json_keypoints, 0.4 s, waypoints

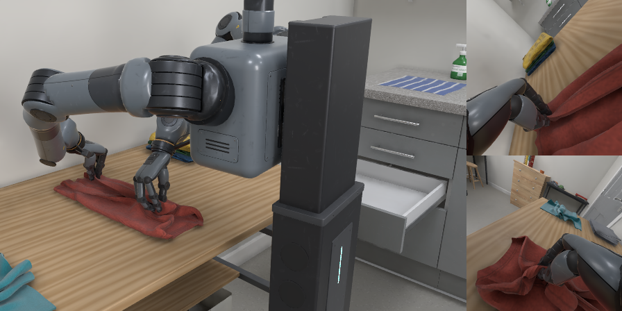R 318 22 821, -23 4 -97, 13 99 1, 0, tips 15 39 124, 24 53 126, 6 58 123, -13 50 120. L 635 -50 804, 18 -13 -98, -6 99 -14, 0, tips 11 -36 124, 23 -47 124, 6 -52 127, -13 -48 121. Base. Camera -498 900 1394, 52 -78 -34, -83 -56 2
{"right": {"points": [345.4, 17.4, 937.5, 316.8, 12.1, 820.6, 319.4, 31.9, 820.8], "thumb": [14.8, 39.0, 123.9], "index": [24.0, 52.7, 125.5], "middle": [5.6, 58.4, 123.5], "ring": [-12.9, 50.5, 119.8]}, "left": {"points": [614.2, -34.8, 921.5, 634.8, -40.1, 803.0, 636.0, -59.8, 805.8], "thumb": [11.3, -35.9, 124.3], "index": [23.5, -46.8, 123.6], "middle": [5.6, -51.9, 126.7], "ring": [-12.6, -47.7, 120.5]}, "base": [0.0, 0.0, 0.000]}

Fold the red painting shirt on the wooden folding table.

{"right": {"points": [344.9, 7.6, 949.3, 316.3, 2.3, 832.5, 318.9, 22.1, 832.7], "thumb": [18.8, 60.9, 115.0], "index": [22.9, 36.2, 118.5], "middle": [5.6, 55.4, 122.3], "ring": [-12.7, 50.3, 119.7]}, "left": {"points": [614.7, -39.6, 927.3, 635.2, -44.8, 808.8, 636.4, -64.6, 811.6], "thumb": [19.3, -61.3, 115.3], "index": [22.5, -36.1, 118.7], "middle": [5.6, -40.3, 120.8], "ring": [-12.2, -48.4, 120.4]}}
